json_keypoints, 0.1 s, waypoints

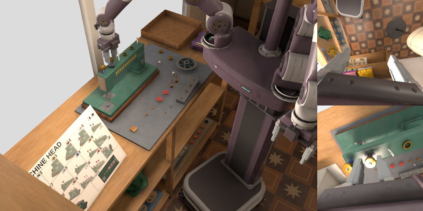R 402 -521 267, 0 -1 -100, -98 -21 0, 33. L 294 359 432, 0 0 -100, 0 100 0, 94. Base. Camera 946 574 1230, -41 -54 -73, -79 61 -1
{"right": {"points": [402.1, -519.7, 386.9, 428.3, -514.9, 266.9, 376.1, -526.2, 267.0]}, "left": {"points": [294.3, 358.7, 551.7, 294.1, 415.7, 431.7, 294.1, 301.7, 431.7]}, "base": [0.0, 0.0, 0.000]}

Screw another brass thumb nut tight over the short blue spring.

{"right": {"points": [401.8, -520.0, 386.9, 416.9, -518.2, 266.9, 387.1, -524.1, 266.9]}, "left": {"points": [294.5, 358.5, 551.7, 294.4, 415.4, 431.6, 294.4, 301.4, 431.7]}, "base": [0.1, -0.3, 0.000]}
